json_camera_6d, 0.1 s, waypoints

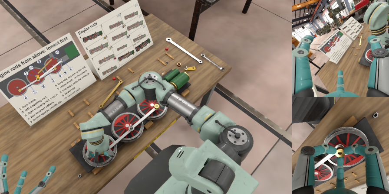R -194 244 1029, 0 54 84, -88 -40 26, 20, tips 0 -19 132, 16 8 132, -15 8 132. L -386 232 751, 7 -80 60, 100 6 -3, 142, tips 0 82 147, 71 -41 147, -71 -41 147. Base. Camera 1071, 0 -54 -84
{"right": {"position": [-0.194, 0.244, 1.029], "rotation": [-0.474, 0.739, -0.479, -0.881, -0.398, 0.257], "gripper": 0.020, "thumb": [0.000, -0.019, 0.132], "index": [0.016, 0.008, 0.132], "middle": [-0.015, 0.008, 0.132]}, "left": {"position": [-0.386, 0.232, 0.751], "rotation": [0.014, -0.596, -0.803, 0.998, 0.062, -0.029], "gripper": 0.142, "thumb": [0.000, 0.082, 0.147], "index": [0.071, -0.041, 0.147], "middle": [-0.071, -0.041, 0.147]}, "base": [0.000, 0.000, 0.000]}

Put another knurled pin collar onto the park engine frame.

{"right": {"position": [-0.193, 0.244, 1.029], "rotation": [-0.479, 0.737, -0.476, -0.878, -0.403, 0.259], "gripper": 0.005, "thumb": [0.000, -0.013, 0.129], "index": [0.007, 0.003, 0.127], "middle": [-0.008, 0.005, 0.129]}, "left": {"position": [-0.386, 0.232, 0.751], "rotation": [0.015, -0.596, -0.803, 0.998, 0.063, -0.028], "gripper": 0.142, "thumb": [0.000, 0.082, 0.147], "index": [0.071, -0.041, 0.147], "middle": [-0.071, -0.041, 0.147]}, "base": [0.000, 0.000, 0.000]}
